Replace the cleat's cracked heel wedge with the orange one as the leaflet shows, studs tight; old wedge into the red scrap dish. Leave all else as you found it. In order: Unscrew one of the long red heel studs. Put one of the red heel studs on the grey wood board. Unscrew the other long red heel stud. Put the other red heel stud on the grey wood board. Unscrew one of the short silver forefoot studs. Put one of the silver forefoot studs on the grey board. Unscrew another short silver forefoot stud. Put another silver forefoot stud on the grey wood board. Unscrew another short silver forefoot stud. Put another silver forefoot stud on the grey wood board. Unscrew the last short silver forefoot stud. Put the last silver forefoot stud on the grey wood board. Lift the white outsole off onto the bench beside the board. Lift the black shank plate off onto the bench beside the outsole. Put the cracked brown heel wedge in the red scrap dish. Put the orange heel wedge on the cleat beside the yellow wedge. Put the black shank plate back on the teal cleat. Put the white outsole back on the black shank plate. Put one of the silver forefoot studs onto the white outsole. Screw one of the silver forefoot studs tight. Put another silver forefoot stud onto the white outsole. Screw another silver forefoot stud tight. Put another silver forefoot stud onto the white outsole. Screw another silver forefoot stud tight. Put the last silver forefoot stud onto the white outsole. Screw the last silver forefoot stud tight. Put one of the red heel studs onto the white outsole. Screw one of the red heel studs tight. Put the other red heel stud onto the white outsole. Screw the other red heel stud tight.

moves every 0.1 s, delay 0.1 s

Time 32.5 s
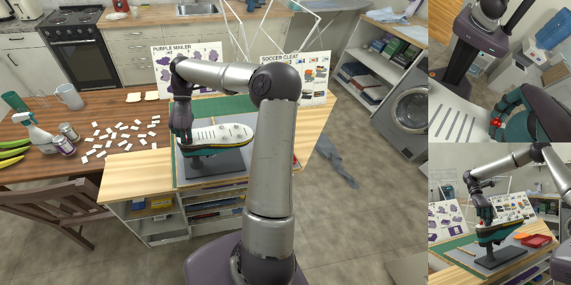C549 R481629372499600499496499400011t517532625i524557625m506559625r490543556l478542551e534554337

R500500499501532499500i500504500m500505500
R501500499501550499500m500503500
R502499499500564500500i500503500m500502500r500498502l500499502
R502499500500570500500t499500500i500503500r500499504l500498503
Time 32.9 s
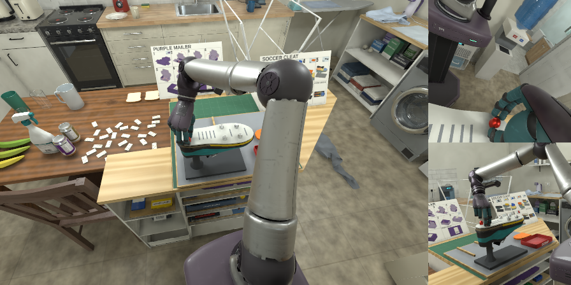C549 R481630372500600500460500408019t516529625i524562625m506563625r490543556l478542551e538551334

R502499500500572500500r500498507l501498506
R501500500500573500500m500501500l500499504
R501500500500573501500i499501500r500500504l500500503
R502500500500573501500r500500502l500500502
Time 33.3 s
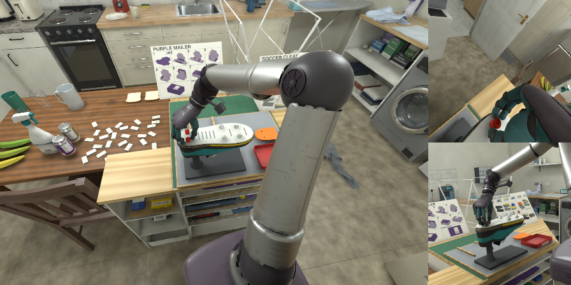C549 R480630372500600500407500464021t515528625i524564625m506564625r490541563l478540557e543541319

R503500500500573500500r500500502
R503500500500571500500
R502499499501562500500l501500501
R502499499501551500500r500499501
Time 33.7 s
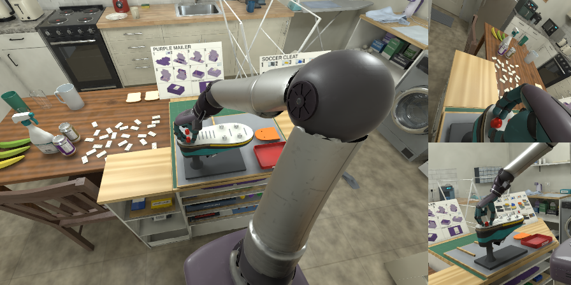C549 R481630373500600499409501542022t515528625i523565625m506565625r490541565l478540558e538532299

R502498499501542500500
R501499500501537500500r500499501
R500498500501534500500
R500498500502532500500e485498484
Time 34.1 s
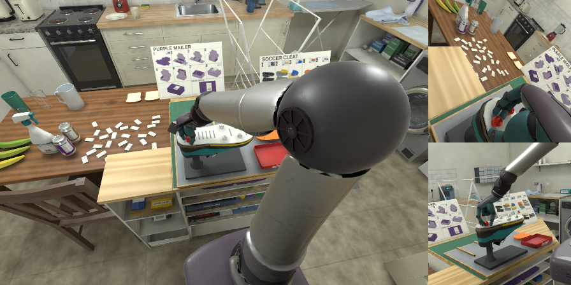C549 R481630373500600499443501582021t515528625i523565625m507564625r490540566l479540559e531529286

R501499500501531500500m500501501
R502499501501531501500
R502500501500533501500e485500494
R503500501500537500500m499503501
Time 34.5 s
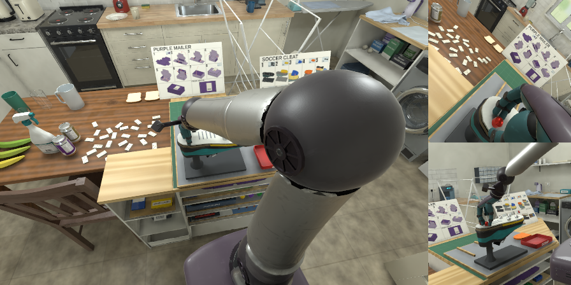C549 R481630372500600499470500595021t515528625i523565625m507563625r490540566l479540559e528529283

R501500501500542500500
R501498501501546499500m500501500
R501498501501554499500
R501498501501562499500m500499500e457510518
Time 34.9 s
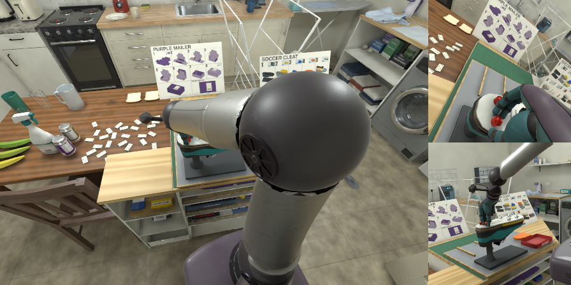C549 R481630372499600499515501599022t515528625i523565625m506566626r490540566l479540559e523529284

R501499500501569499500m500499500
R500499499500572499500
R500500498500572499500
R500500498499572500500
